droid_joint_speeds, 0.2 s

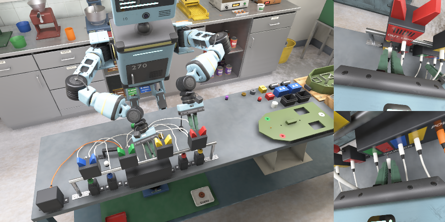R joints 116 31 -106 88 -123 48 -100, 672 -124 55, 61 18 -77, -1 -97 -24, 9. L joints 133 18 -112 84 -108 61 -106, 675 80 168, 63 -1 -78, -1 -100 0, 9. Torso joints 424. Base. Camera 1312 -229 952, -70 20 -69, 30 95 -3

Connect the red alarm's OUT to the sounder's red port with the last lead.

[-0.02, -0.08, 0.01, -0.20, 0.10, -0.06, -0.14, 1.00, 0.00, 0.00, 0.00, -0.01, 0.00, 0.00, 0.00, 1.00, 0.000, 0.000, 0.000, 0.00]
